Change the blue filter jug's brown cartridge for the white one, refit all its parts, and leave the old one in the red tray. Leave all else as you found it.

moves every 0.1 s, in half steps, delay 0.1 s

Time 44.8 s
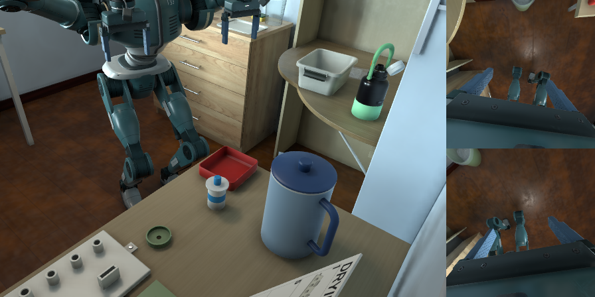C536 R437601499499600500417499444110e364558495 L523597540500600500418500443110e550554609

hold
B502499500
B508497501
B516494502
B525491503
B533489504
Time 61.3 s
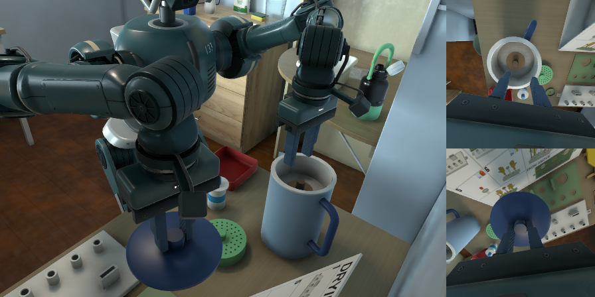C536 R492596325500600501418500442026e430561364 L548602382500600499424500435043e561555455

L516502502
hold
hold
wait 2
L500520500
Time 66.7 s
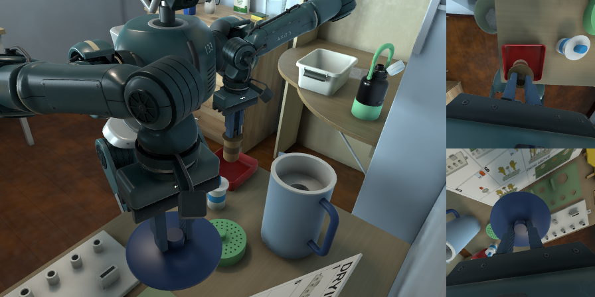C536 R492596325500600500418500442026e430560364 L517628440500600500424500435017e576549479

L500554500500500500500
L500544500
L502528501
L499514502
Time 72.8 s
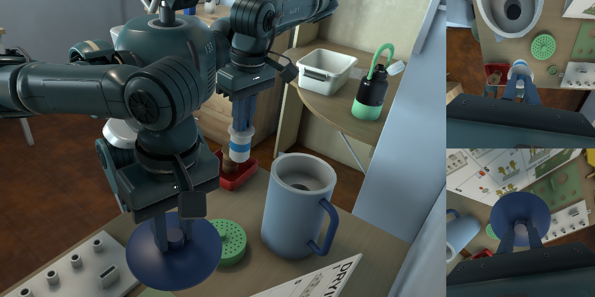C536 R492596325500600501418500442026e430561364 L521593398500600501424500435017e559546462

L582450457e493504492
L588468453e494514485
L589490452e496522479
L586504455498500499500e495524476
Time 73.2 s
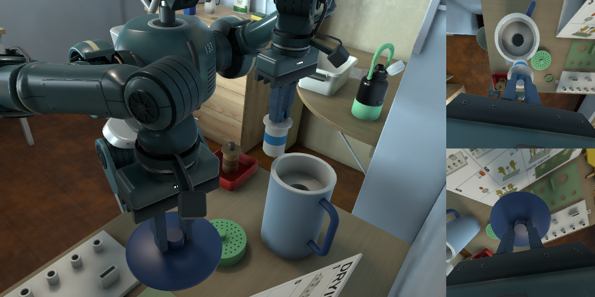C536 R492596325500600500418500442026e430560364 L538584389500600500424500435017e558546460

L566510465
L542510477
L518506489
L506502495
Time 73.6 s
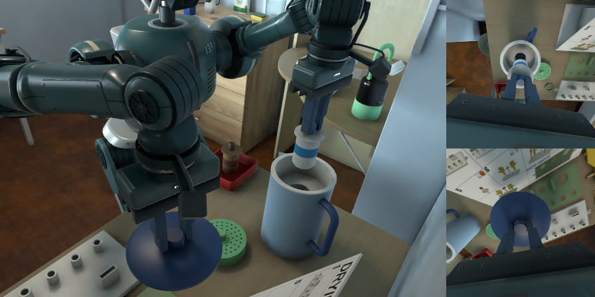C536 R492596325500600501418500442026e430560364 L550586383500600500424500435017e557551455

L501500498
hold
hold
hold
L502516501
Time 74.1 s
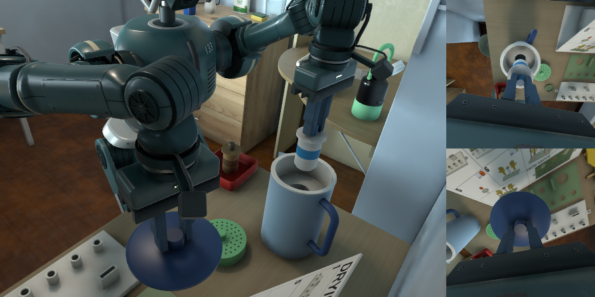C536 R492596325500600501418500442026e430560364 L551587383500600500424500435017e557551455

L502536501
L503560500
L500572500e528522506
L500566500e524520505
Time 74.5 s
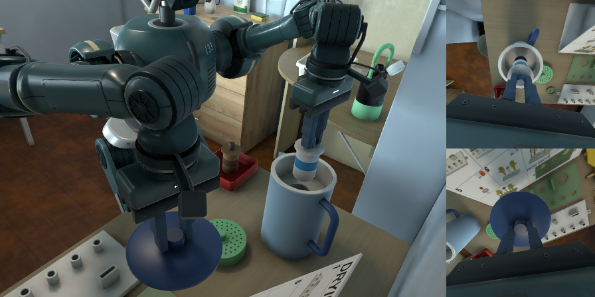C536 R492596325500600501418500442026e430560364 L551595383501600500424500435017e560554456

L500552500499500502500e518516503
L500552500e518520503
L500562500e517524500
L502570501e517526498
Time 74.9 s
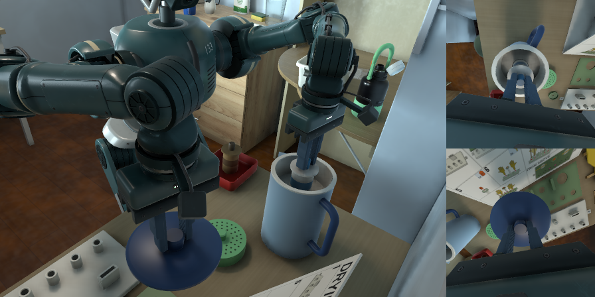C536 R492596325500600501418500442026e430560364 L551608383500600499424500435017e564558456

L502566501
L500550500
L500532500
L500514500
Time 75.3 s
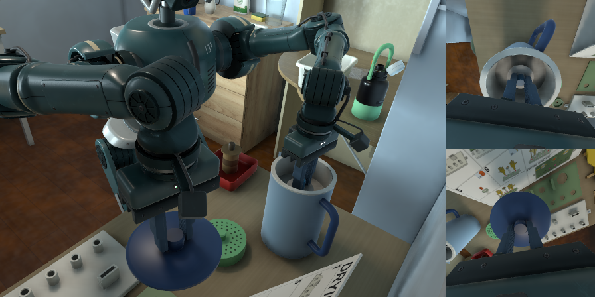C536 R492596325500600501418500442026e430561364 L551620383500600499424500435017e568563456

hold
hold
L500504500500502500523
hold
hold
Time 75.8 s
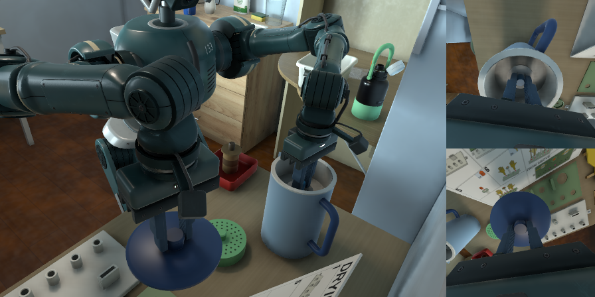C536 R492596325500600500418500442026e430560364 L551621383500600499424500435017e568564456

hold
hold
hold
L500496500
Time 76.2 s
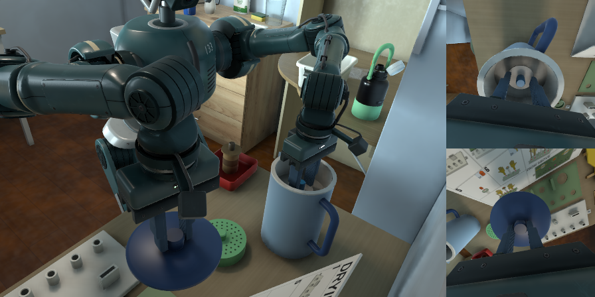C536 R492596325500600501418500442026e430561364 L551621383500600499424500435040e568564456

L500482500
L500464500
L496446499500500500503
L487436498
